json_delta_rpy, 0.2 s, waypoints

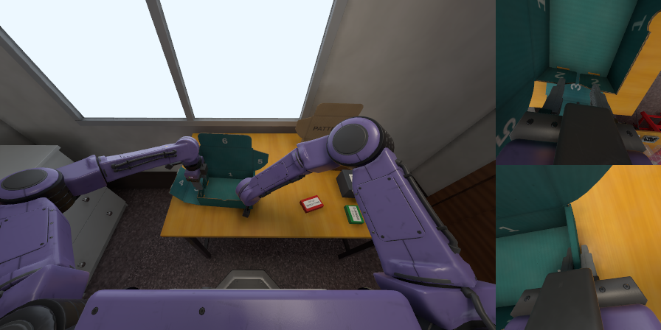R 503 -26 794, 53 -10 -84, -8 -99 6, 14. L 513 207 841, 1 0 -100, -100 9 -1, 50. Base. Head 0 52. Camera 121 0 1457, 62 0 -79, 0 -100 0

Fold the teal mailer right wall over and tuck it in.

{"right": {"position": {"x": 3.1, "y": -2.6, "z": -4.1}, "rotation": {"roll": -1.7, "pitch": 0.0, "yaw": -0.5}, "grip": 0.05}, "left": {"position": {"x": 0.8, "y": 0.5, "z": -12.6}, "rotation": {"roll": 0.1, "pitch": 0.6, "yaw": -0.1}, "grip": 0.55}}
